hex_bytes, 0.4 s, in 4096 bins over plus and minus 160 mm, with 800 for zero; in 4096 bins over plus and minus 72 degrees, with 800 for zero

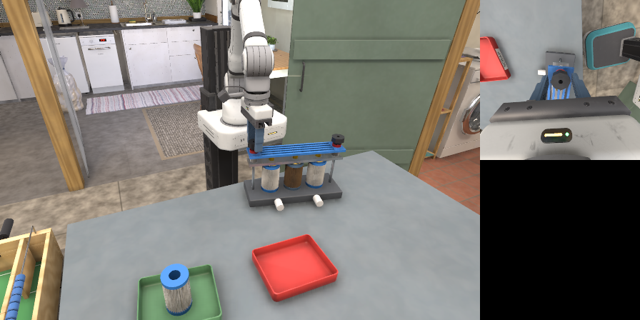R 42 393 756, 0 100 0, -33 0 94, 46. Camera 583, 0 51 86, 100 0 0

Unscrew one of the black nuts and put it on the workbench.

8008007FC7FC800A24F17
